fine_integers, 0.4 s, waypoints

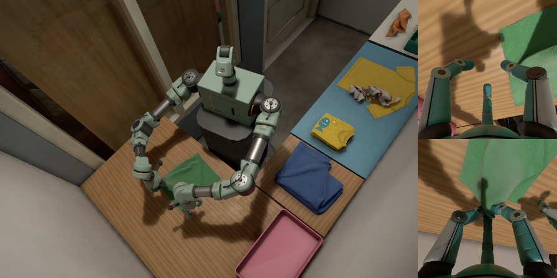R 570 -168 942, 0 0 -100, 42 91 0, 6, tips 0 -9 147, 11 7 147, -9 6 148. L 580 26 870, 8 0 -100, -15 -99 -2, 56, tips 0 36 147, 31 -18 147, -31 -18 146. Base. Camera 674 439 2204, -32 -35 -88, -50 85 -16
56990,-16802,94229,6769,30651,63,607,0,-865,14750,1119,737,14691,-907,632,14751,57951,2588,86987,-31209,2322,-1302,5600,0,3602,14655,3123,-1796,14659,-3114,-1798,14641,0,0,0

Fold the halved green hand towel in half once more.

56129,-19762,95857,6760,30674,29,3377,0,2104,12674,-2181,-1268,11889,2445,-1367,11704,59882,-1237,85694,-30393,7057,-1951,5589,0,3611,14653,3172,-1854,14653,-3163,-1855,14634,11,2,-2
